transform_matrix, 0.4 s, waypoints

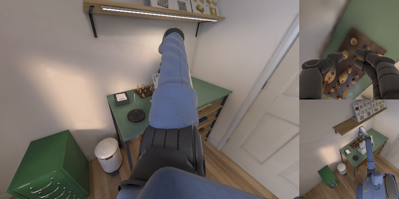R 284 -1226 115, 5 3 -100, -97 23 -5, 28, tips 0 -26 177, 15 24 178, -15 25 178. Base. Head -72 32. Camera 81 -96 519, 26 -80 -54, -95 -31 0
matrix: -0.233 -0.971 0.053 0.284 -0.972 0.234 0.030 -1.226 -0.041 -0.045 -0.998 0.115; gripper: 0.028; thumb: 0.000 -0.026 0.177; index: 0.015 0.024 0.178; middle: -0.015 0.025 0.178
base: 0.000 0.000 0.000
head: -1.253 0.558

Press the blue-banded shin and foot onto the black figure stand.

matrix: -0.182 -0.983 0.003 0.270 -0.983 0.182 0.000 -1.254 0.000 -0.003 -1.000 0.101; middle: -0.015 0.024 0.178
base: -0.001 0.000 0.000
head: -1.246 0.558
